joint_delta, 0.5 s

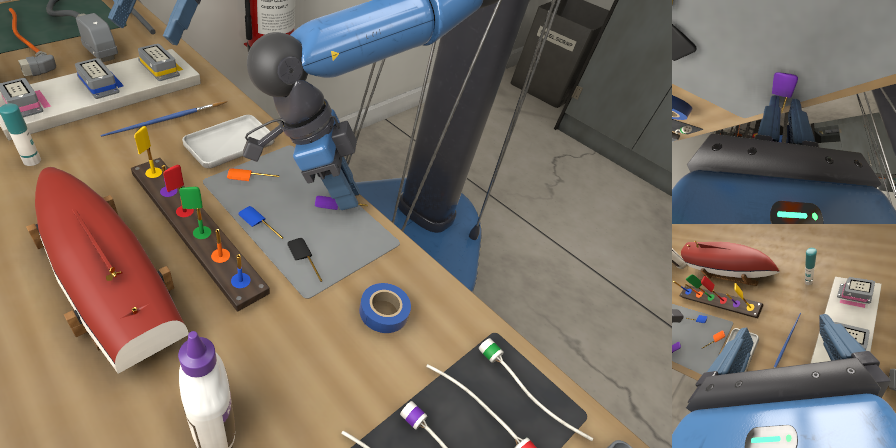R joints 5 0 107 22 -62 152, 590 -183 159, 72 28 -64, 36 -93 0, 94. L joints -12 25 58 -18 -105 141, 499 193 19, -30 36 -88, -76 -64 0, 16. Torso joints 761. Camera 925 551 523, -53 -46 -71, -72 69 8

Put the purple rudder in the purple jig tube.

R500500500500500501500 L500494518500490497484
